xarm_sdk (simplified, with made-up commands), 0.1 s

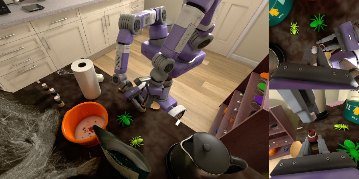R 441 238 49, -10 95 -31, 99 11 -1, 27. L 442 263 125, 27 3 -96, -46 -87 -16, 22. Camera 710 524 646, -38 -53 -75, -82 57 1
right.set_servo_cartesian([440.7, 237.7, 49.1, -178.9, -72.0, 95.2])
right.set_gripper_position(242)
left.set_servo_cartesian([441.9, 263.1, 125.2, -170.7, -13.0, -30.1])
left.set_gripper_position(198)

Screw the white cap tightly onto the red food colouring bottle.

right.set_servo_cartesian([440.5, 238.7, 42.2, -179.1, -72.0, 95.3])
right.set_gripper_position(153)
left.set_servo_cartesian([435.3, 240.4, 115.1, -170.2, -13.6, -31.2])
left.set_gripper_position(122)
